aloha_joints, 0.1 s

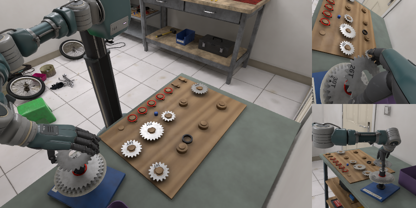R joints 81 87 -80 59 128 -86 -87, 421 -580 175, 3 2 -100, 54 84 3, 96, tips 17 -3 125, 23 125 114, 5 113 125, -12 112 120, -28 104 102. Torso joints 712. Base. Camera 815 -719 653, -42 61 -67, 84 55 -4
[1.413, 1.522, -1.404, 1.030, 2.231, -1.503, -1.518, 1.00, 0.017, -0.003, 0.125, 0.023, 0.125, 0.114, 0.005, 0.113, 0.125, -0.012, 0.112, 0.120, -0.028, 0.104, 0.102, 0.712, 0.000, 0.000, 0.000]

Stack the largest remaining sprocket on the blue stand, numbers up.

[1.392, 1.514, -1.413, 0.989, 2.241, -1.505, -1.559, 0.96, 0.015, 0.009, 0.127, 0.023, 0.125, 0.114, 0.005, 0.106, 0.126, -0.011, 0.106, 0.122, -0.028, 0.104, 0.102, 0.713, 0.000, 0.000, 0.000]
